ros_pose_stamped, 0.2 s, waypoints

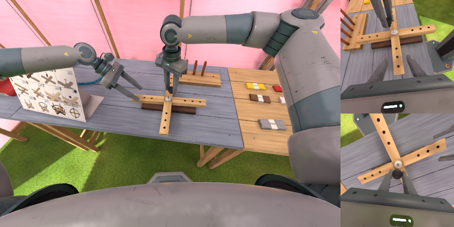R 562 -25 150, 0 0 -100, 65 76 0, 34. L 566 147 125, -8 -64 -76, -99 14 0, 68. Base. Camera 127 -2 577, 56 -2 -83, -4 -100 0
right_pose: {position: {x: 0.5618, y: -0.0246, z: 0.1501}, orientation: {x: -0.344, y: -0.939, z: 0.000, w: 0.002}}
right_gripper: {position: 0.0342}
left_pose: {position: {x: 0.5659, y: 0.1475, z: 0.1250}, orientation: {x: 0.617, y: -0.708, z: 0.227, w: 0.258}}
left_gripper: {position: 0.0684}
base: {forward: 0.0000, left: 0.0000, turn_left: 0.000}

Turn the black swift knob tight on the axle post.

right_pose: {position: {x: 0.5615, y: -0.0236, z: 0.1481}, orientation: {x: -0.343, y: -0.939, z: -0.001, w: 0.002}}
right_gripper: {position: 0.0000}
left_pose: {position: {x: 0.5658, y: 0.1478, z: 0.1251}, orientation: {x: 0.617, y: -0.708, z: 0.227, w: 0.257}}
